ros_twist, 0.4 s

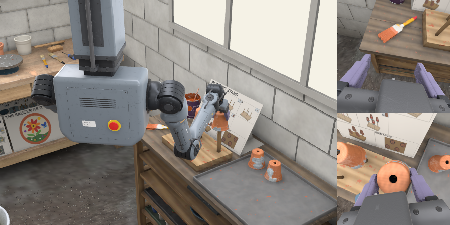R 594 -424 1113, 45 -15 -88, -31 -95 1, 65. L 710 133 1020, 50 -58 -65, -76 -65 -1, 94. Base. Camera -1544 -476 2300, 87 13 -48, 14 -99 -1

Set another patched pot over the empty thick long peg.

right_twist: {linear: {x: -0.001, y: 0.000, z: -0.100}, angular: {x: 0.00, y: 0.00, z: 0.00}}
right_gripper: {position: 0.056}
left_twist: {linear: {x: 0.000, y: 0.000, z: 0.000}, angular: {x: 0.00, y: 0.00, z: 0.00}}
left_gripper: {position: 0.094}
cmd_vel: {linear: {x: 0.000, y: 0.000}, angular: {z: 0.000}}
